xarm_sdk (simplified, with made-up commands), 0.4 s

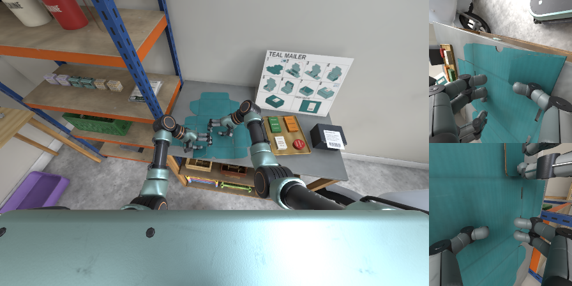R 563 4 31, 3 66 -75, 2 75 66, 36, tips 0 -26 127, 12 28 131, -12 28 131. L 476 43 36, 2 -67 -74, -2 74 -67, 39, tips 0 28 130, 12 -28 131, -12 -28 131. Base. Head 0 60. Camera 111 1 688, 50 0 -86, 0 -100 0
right.set_servo_cartesian([563.4, 3.6, 30.5, 138.4, 0.7, 177.9])
right.set_gripper_position(246)
right.move_thumb(0.0, -25.5, 126.8)
right.move_index(11.5, 28.0, 130.8)
right.move_middle(-11.5, 28.0, 130.8)
left.set_servo_cartesian([476.2, 43.4, 36.4, -138.1, 0.0, -178.4])
left.set_gripper_position(262)
left.move_thumb(0.0, 27.9, 130.0)
left.move_index(11.5, -28.0, 130.6)
left.move_middle(-11.5, -28.0, 130.6)
base.move(0.0, 0.0, 0.0)
head.move(0.1, 60.0)

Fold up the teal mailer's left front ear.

right.set_servo_cartesian([560.9, 2.9, 12.4, 136.2, 0.0, 178.6])
right.set_gripper_position(345)
right.move_thumb(0.0, -40.7, 131.2)
right.move_index(11.5, 27.8, 131.3)
right.move_middle(-11.5, 27.8, 131.3)
left.set_servo_cartesian([547.8, 80.6, 42.5, -147.9, -0.8, -169.9])
left.set_gripper_position(275)
left.move_thumb(0.0, 30.1, 129.7)
left.move_index(11.5, -27.6, 130.3)
left.move_middle(-11.5, -27.6, 130.3)
base.move(-0.1, 0.0, 0.0)
